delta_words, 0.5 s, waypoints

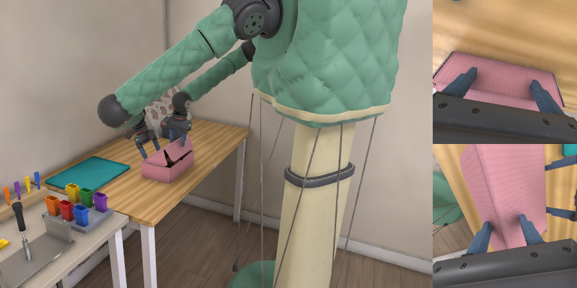R -167 642 1507, -11 99 5, -90 -12 42, 52. L -294 736 1549, 41 89 -19, 42 0 91, 100. Base. Camera 798, 1 39 92, 100 -3 0

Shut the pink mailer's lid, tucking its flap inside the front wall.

R right 3 down 16 tipaway 6 tipleft 12 close 3 L right 2 down 1 near 1 tipaway 0 B500500500
